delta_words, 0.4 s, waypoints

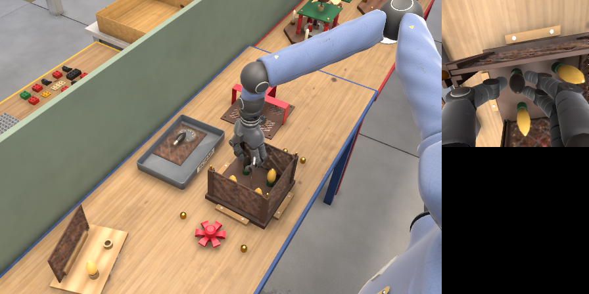R 111 1080 982, 0 100 -1, 71 -1 -71, 28, tips 0 -26 176, 15 24 178, -15 24 178. Base. Camera 1161, 2 72 70, 100 -2 0

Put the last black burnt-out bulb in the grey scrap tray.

R right 0 tipaway 0 close 9t500505500i500495500m500495500 B500500500
